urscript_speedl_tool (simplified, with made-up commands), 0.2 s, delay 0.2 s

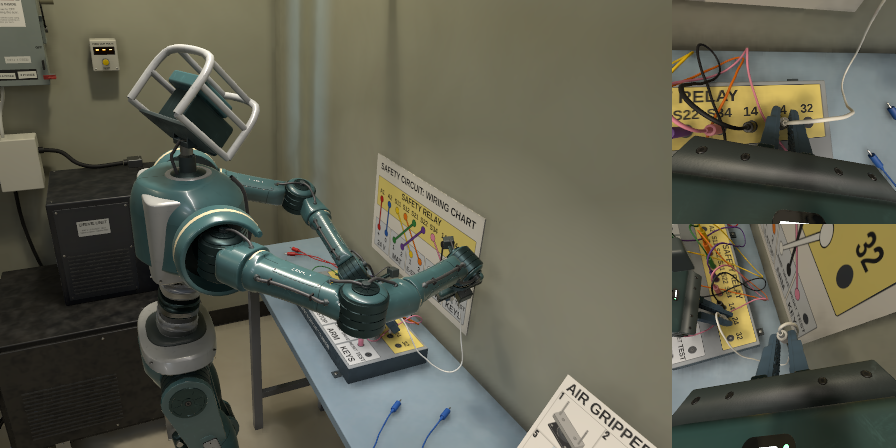R 305 699 1137, 8 76 65, 90 -33 27, 12. L 182 842 1200, 57 82 9, 15 0 -99, 12. Base. Camera 1774, 1 42 91, 100 -3 0

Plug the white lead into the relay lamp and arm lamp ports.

right: speedl(in_tool([-0.002, 0.001, 0.002, 0.00, 0.00, 0.00]), a=5)
right: rq_move(255)
left: speedl(in_tool([-0.002, 0.001, 0.002, 0.00, 0.00, 0.00]), a=5)
left: rq_move(255)
set_base([0.000, 0.000, 0.00])
